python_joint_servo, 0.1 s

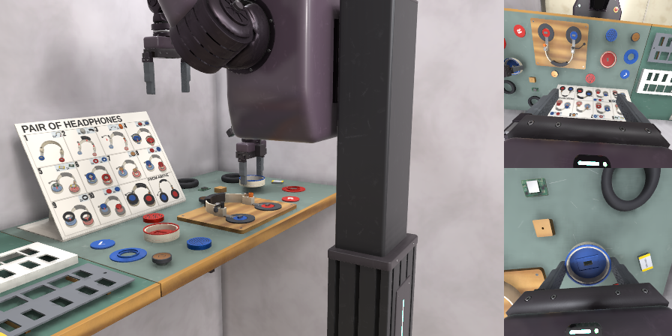R joints 98 67 -123 87 -65 4 -71, 463 -446 40, 1 0 -100, 0 -100 0, 82. L joints 147 -3 -124 92 -50 55 -172, 440 -58 341, 0 0 -100, 0 100 0, 110. Torso joints 788. Base. Camera -394 803 375, 55 -81 -20, -83 -56 -1
right.servo_j([1.708, 1.174, -2.139, 1.512, -1.126, 0.067, -1.232])
right.gripper.move(0.082)
left.servo_j([2.563, -0.053, -2.156, 1.604, -0.867, 0.968, -2.999])
left.gripper.move(0.110)
torso.move(0.788)
base.move(0.000, 0.000, 0.000)

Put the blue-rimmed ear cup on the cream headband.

right.servo_j([1.738, 1.219, -2.100, 1.695, -1.192, 0.011, -1.102])
right.gripper.move(0.072)
